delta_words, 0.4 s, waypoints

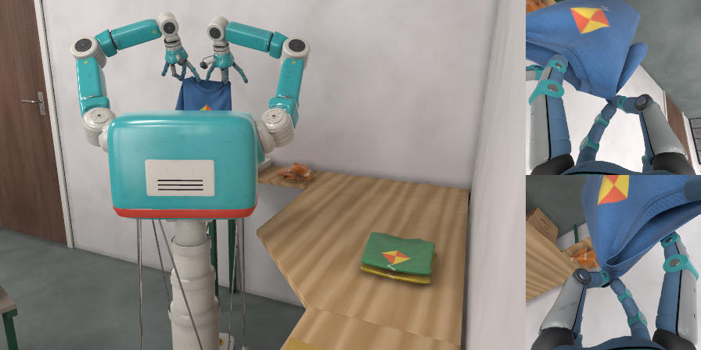R -140 118 1701, 8 89 46, 7 -46 88, 0, tips 0 -9 122, 76 0 121, 0 3 119, -75 0 122. L -312 102 1702, 10 88 46, -39 46 -80, 0, tips 0 8 121, 75 0 122, 0 -4 119, -83 0 119. Base. Camera 564, 0 28 96, 100 0 0

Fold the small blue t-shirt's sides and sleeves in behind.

R up 1 near 2t500523482i499500500m500473476r499500500 L up 1 near 2t500478483i500500500m500527476r498500499 B520500502
